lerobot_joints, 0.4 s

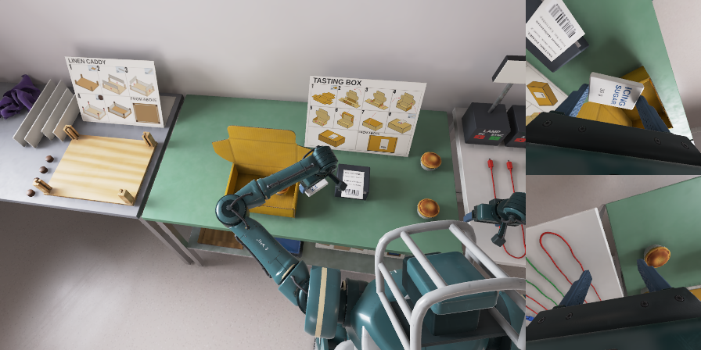R joints 97 70 -90 127 -95 87 -122, 396 -270 145, 21 0 -98, 1 100 0, 81. L joints 104 57 -94 112 88 -96 99, 450 271 178, 15 13 -98, -70 72 -1, 84. Torso joints 358. Base. Camera -118 247 1220, 48 17 -86, 18 -98 -9
{"right_j1.pos": 96.7, "right_j2.pos": 69.6, "right_j3.pos": -89.9, "right_j4.pos": 127.3, "right_j5.pos": -94.7, "right_j6.pos": 87.2, "right_j7.pos": -121.8, "right_grip.pos": 74, "left_j1.pos": 103.6, "left_j2.pos": 56.8, "left_j3.pos": -93.6, "left_j4.pos": 111.9, "left_j5.pos": 88.2, "left_j6.pos": -95.6, "left_j7.pos": 98.6, "left_grip.pos": 76, "t1.pos": 357.8, "forward.pos": 0.0, "left.pos": 0.0, "turn_left.pos": 0.0}

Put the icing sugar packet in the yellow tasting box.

{"right_j1.pos": 96.9, "right_j2.pos": 69.5, "right_j3.pos": -89.8, "right_j4.pos": 127.2, "right_j5.pos": -94.5, "right_j6.pos": 87.5, "right_j7.pos": -121.8, "right_grip.pos": 74, "left_j1.pos": 101.2, "left_j2.pos": 72.7, "left_j3.pos": -92.4, "left_j4.pos": 106.8, "left_j5.pos": 85.6, "left_j6.pos": -90.5, "left_j7.pos": 59.3, "left_grip.pos": 75, "t1.pos": 356.0, "forward.pos": 0.0, "left.pos": 0.2, "turn_left.pos": 0.0}
